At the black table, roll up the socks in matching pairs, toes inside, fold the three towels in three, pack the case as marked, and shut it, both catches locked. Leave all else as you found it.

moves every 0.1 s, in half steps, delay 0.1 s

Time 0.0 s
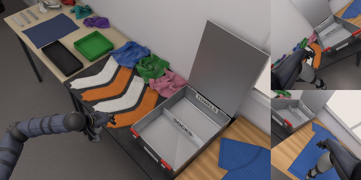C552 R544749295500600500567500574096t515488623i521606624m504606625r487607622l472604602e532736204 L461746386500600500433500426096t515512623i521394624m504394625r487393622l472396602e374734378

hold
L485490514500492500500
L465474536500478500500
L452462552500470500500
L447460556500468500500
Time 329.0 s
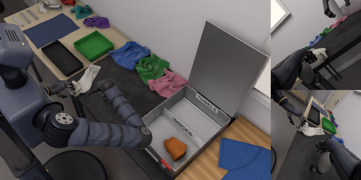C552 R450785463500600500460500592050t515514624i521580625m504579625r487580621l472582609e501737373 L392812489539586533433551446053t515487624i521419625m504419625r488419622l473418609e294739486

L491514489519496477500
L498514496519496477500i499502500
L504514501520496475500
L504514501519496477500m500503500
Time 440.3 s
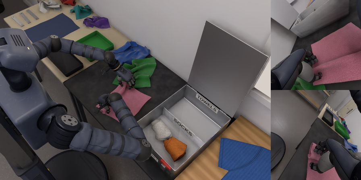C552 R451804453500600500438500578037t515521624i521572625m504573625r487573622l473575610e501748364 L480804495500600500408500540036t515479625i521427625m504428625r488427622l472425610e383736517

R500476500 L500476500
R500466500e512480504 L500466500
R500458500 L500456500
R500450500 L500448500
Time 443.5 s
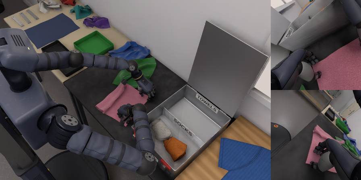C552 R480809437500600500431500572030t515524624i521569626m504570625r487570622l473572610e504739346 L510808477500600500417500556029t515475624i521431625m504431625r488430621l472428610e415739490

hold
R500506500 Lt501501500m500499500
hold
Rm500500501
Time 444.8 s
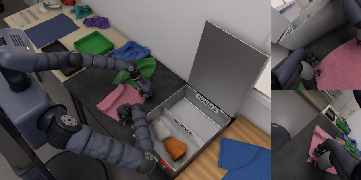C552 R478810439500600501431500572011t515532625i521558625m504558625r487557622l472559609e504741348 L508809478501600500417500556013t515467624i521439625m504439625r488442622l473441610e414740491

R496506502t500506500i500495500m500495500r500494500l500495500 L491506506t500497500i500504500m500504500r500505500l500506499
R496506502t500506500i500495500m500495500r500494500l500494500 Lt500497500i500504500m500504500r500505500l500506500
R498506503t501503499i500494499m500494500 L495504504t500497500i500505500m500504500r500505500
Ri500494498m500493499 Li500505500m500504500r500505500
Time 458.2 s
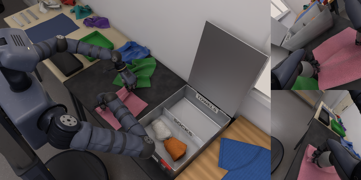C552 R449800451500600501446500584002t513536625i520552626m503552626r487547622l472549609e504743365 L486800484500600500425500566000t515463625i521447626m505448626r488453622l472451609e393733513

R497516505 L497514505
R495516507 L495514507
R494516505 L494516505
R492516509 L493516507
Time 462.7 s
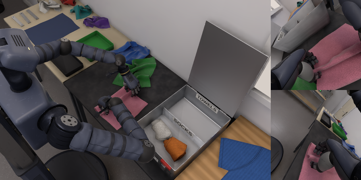C552 R450805451495600506439492579031t515524625i521569625m504570625r488570621l472572609e504744361 L487805483494600505428493569030t515476624i521431626m504431625r487430622l472428609e398735509

R496514502 L496514502
R497516500 L499514502500500500500
R501514498 L501516498
R501508498
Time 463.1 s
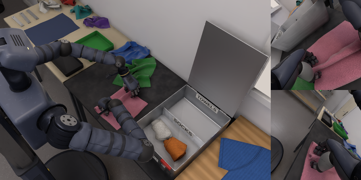C552 R450809451496600506439492579030t515524625i521569625m504570625r488570621l472572609e504744361 L486809483494600505428492569030t515476624i521431626m504431625r487430622l472428609e399736508

Rm500499500
hold
Ri500500501 Lm500499501
Li501499500
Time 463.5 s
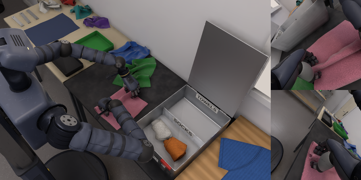C552 R450809451496600506439492579030t515524624i521569625m504570625r488570621l472572609e503744361 L486809483495600505428492569029t515476624i521432625m504431625r487430622l472428609e399737508

hold
Rt500496500i500504500m500503500r500503500l500504500 Lt500504501i501494500m500494501r500496500l500496500
R499504502t500485500i501515500m500513500r500512500l501510500 L498504503t500514500i500484499m500484500r500488500l500488500
R498504503t500482499i501517499m500516499r500512500l500512500 L495502504t500517500i500482499m500481499r500488500l501490500
R497502505t500483499i501515499m500515499 L495502504498500499500t501516499i500484499m499483499l501493500
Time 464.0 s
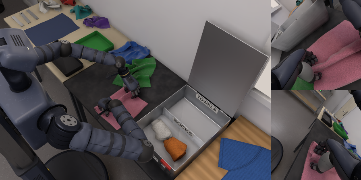C552 R450809451496600507439492579044t515519624i521578626m504577625r488578621l472579610e503745362 L486809483495600506428492569045t515483625i521422625m504423625r487422622l472420610e399737508

R497504505498500499500t500487499i500509499m500509499 L497504505t501510500i500490500m499489500l500497500
R497502505m500501500 L495502507t500505499i500495500
R498502503498500499500t500504501i499497501r500498500l500498500 L494502505500500500500t500494500i500503501m500499501r500503500l500502500
R499502504t501517500i499489500m500495500 L495502507t500481499i500511500m500505500
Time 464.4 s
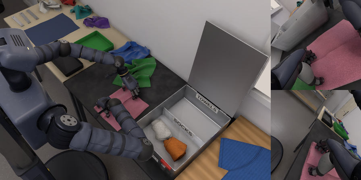C552 R449809452496600506439493579067t515506623i521589625m504587624r488583621l472584609e503745363 L485809484496600505428494570069t515495624i521410624m504410624r487417622l472415610e397737509

R497502505498500499500t502528497i499484499m500493500 L495504507498500499500t501471497i500518500m500510500r500502500e497496505
R495502507t502529495i500484499m500492500r500499500 L494504505t502470495i500518499m500510500
R497502505t501517497i500488499m500492500r500494500l500494500 L495502507t501483497m500509500r500505500l500505500
Rt500503500m500493500r500490500l500491500 L498502503t500496499i500507499m500507500r500509500l500509500
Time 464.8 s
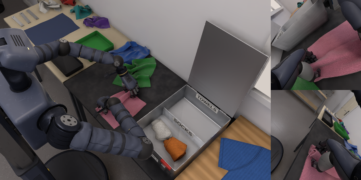C552 R448809454497600505439494579025t516535621i521572625m504578624r488580621l472582610e503746365 L484809485497600504428495570024t517464621i521428625m504422624r487420622l473418610e396737510

Rt499496502i500496500m500495500r500489500l500490500 Lt499504502m500505500r500510500l500510500
Rt499494502m500497500r500492500l501493500 Lt499506502i500502500r500508500l500507500
Rt499494502i500500501m500498501l501495500 Lt499506502i500500501l500504500
Rr500497500 Lm500501501r500503500l500503500
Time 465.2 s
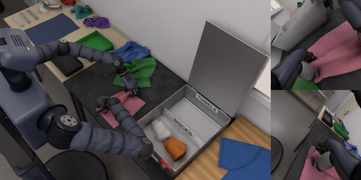C552 R448809454497600505439494579023t516533622i520568625m504572624r488568621l472570610e503746365 L484809485497600504428495570022t516467622i521432624m504427624r487431622l473429610e396737510

Rt500496501l500498500 Lt499504502
Rm500499500r500498500l500498500 Lt499504501r500502500
Lm500501500l500502500
Rt500498501 Lr500502500
R500502500498500499500 L499502502m500501500r500501500
R500496500497500498500t500498500i501501500r500501500l500501500 L499496502498500499500t500502500r500499500l500499500
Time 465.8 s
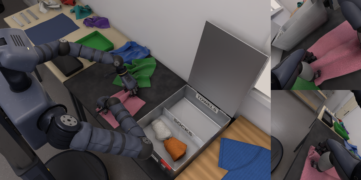C552 R448809454497600505439494579027t515528624i520568625m504571625r488565621l473567610e503746365 L484809485497600504428495570026t515471624i521432625m504429625r487435622l472433610e396737510

R500488500497500498500t500497500i501502500r500504500l500504500 L499488502497500498500t500504500i500499500r500496500l500496500
R499484502497500498500t500496500r500505500l500505500 L500484500495500497500t500505501i500498500r500495500l500495499
R499482502495500497500i500502500r500504500l500504500 L502482501r500496500l500496499
R499482502495500497500 L500482500498500496500
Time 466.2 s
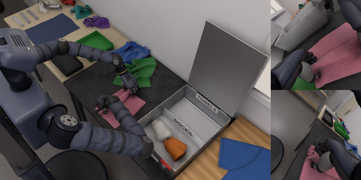C552 R448807453499600502439497579031t515524624i521570625m504571625r488569622l473571610e503745366 L484807485498600502428498570031t515476624i521430625m504429625r487431622l472429609e394737511

R500480500497500498500 L502480497498500496500l500499500
R508472489 L511474488497498498500
R522464476498502499500 L522464479498496499500
R527460468500504500500 L527458472500496500500
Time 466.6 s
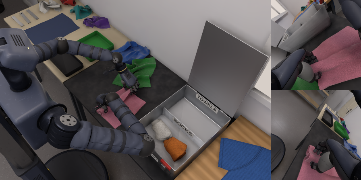C552 R449802452500600500439500579033t515523624i521571625m504571625r488571622l473572610e504743366 L486802484500600500428500569033t515477625i521430625m504429625r487429622l472427609e394735512

R526462469500506500500 L527460472500496500500
R515476481 L515476481
hold
R499500502 L499500502
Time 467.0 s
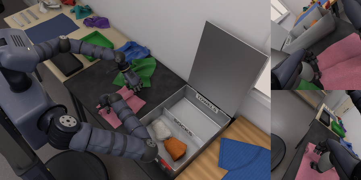C552 R454795447500600500442500581033t515523624i521571625m504571625r488571622l473572610e507738359 L490795479500600500426500567032t515477625i521430625m504429625r487429622l472427609e398732511

hold
R502502497 L504502498
R516510480 L514510483
R530522465 L526520469
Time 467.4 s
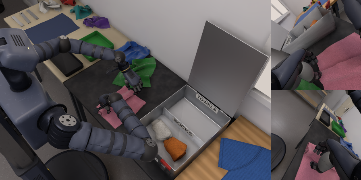C552 R454796447501600500442500581033t515523624i521571625m504571625r488571622l473572610e507737359 L491796479500600500426500567032t515477625i521430625m504429625r487429622l472427609e398732511

R537526457 L532526461e536508469
R540526457 L533528460
R537526457 L533526462
R535528461 L530526465
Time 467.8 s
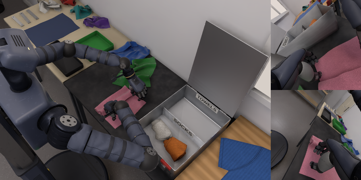C552 R462801438500600500442500581033t515523624i521571625m504571625r488571622l473572610e507735349 L497801471500600500426500568032t515477625i521430625m504429625r487429622l472427609e405734504

R522524476 L518522478
R508520491 L507520493
R498520499 L500520500
R499520502 L499520502
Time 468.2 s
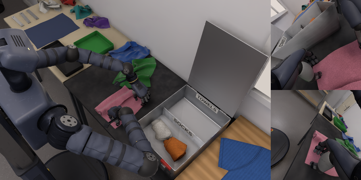C552 R466806433500600500442500581033t515523624i521571625m504571625r488571622l473572610e506734343 L501806467500600500426500567032t515477625i521430625m504429625r487429622l472427609e410737498

R499520502 L500518500
R500518500 L500518500
hold
hold
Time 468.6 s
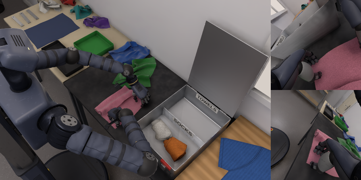C552 R466810434500600500442500581032t515523624i521570625m504571625r488571622l473572610e505736344 L501809467500600500426501567032t515477625i521430625m504429625r487429622l472427609e410739497

hold
hold
Rt500505500i500496500m500496500r500495500l500496500 Lt500494500i500504501m500504501r500506500l500505500
hold
Rm500496500r500495500l500495500 Lt500494500i500505500m500505500r500506500l500505500
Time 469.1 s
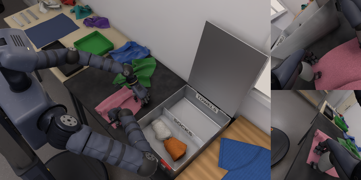C552 R466809434500600500442500581029t515525624i521569625m504569625r488568622l473570610e505736344 L501809467501600500426501567028t515475625i521432626m504431626r487433622l472430609e410740496

Rt500504500i500496500m500496500r500495500l500495500 Lt500495500i500507500m500506500r500506500l500505500
Rm500496500r500495500l500494500 Lt500495500i500507500m500506500r500506500l500505500
Rt500504500i500496500m500496500r500495500l500494500 Lt500495500i500506500m500506500r500506500l500505500
Rt500504500i500496500m500496500r500495500l500494500 Lt500495500i500507500m500506500r500506500l500505500
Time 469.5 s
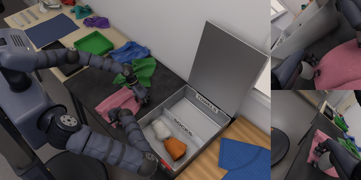C552 R466809434500600500442500581020t515529624i521564625m504564625r488562622l472563610e505736344 L501809467501600500426501567015t515469625i521439626m504438626r487440622l472436609e410740496

Rt500504500i500496500m500496500r500495500l500494500 Lt500494500i500507500m500506500r500506500l500505500
Rt500504500i500496500m500496500r500495500l500494500 Lt500494500i500507500m500506500r500506500l500505500
Rt500504500i500496500m500496500r500495500l500494499 L499506502t500494500i500508499m500506500r500506500l501505500
Rt500504500i500496500m500496500r500495500l500494499 Lt500493499i500508498m500506499r500506499l501505500
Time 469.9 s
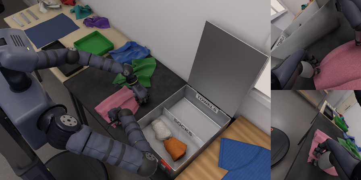C552 R466809434500600500442500581011t515533624i521559625m504559625r488555622l472556610e505736344 L501809467501600500426501567003t515464625i521446627m504445626r487448622l472443609e410740496

Rt500505500i500496500m500496500r500495500l500494500 Lt500492499m500506499l500505500
Rt500505500i500496500m500496500r500494500 Lt500494498i500504499m500502499l500506500
Rt500505500i500495500m500495500 Lt502482494i499510496m500504497
Rt500506500i500495500m500495500 Lt503471488i498516493m501508496
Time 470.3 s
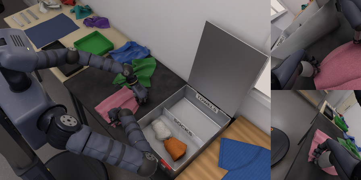C552 R466809434500600500442500581004t515537625i521556626m504555625r487549622l472549610e505736344 L501809467501600500426501567001t515464626i522448626m504448626r487453621l472450609e410740496

R501506498t500502499i500494499m500494499 Lt504463483i497521491m501510495
Ri500493498m500493499
Rt501512497i499494498m500497498 Li495519491
Rt502525492i499490496m501495497 Li497519491
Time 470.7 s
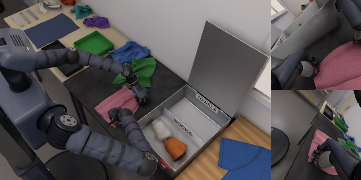C552 R466809434501600501442500581002t515534625i522552626m503551626r487548622l472549609e505736344 L501809467501600500426501567000t515461625i522449626m504449626r487453621l472451609e410740496

Rt504535485i498484493m501493495
Rt504537483i498481492m501490495
hold
Ri499481491
hold
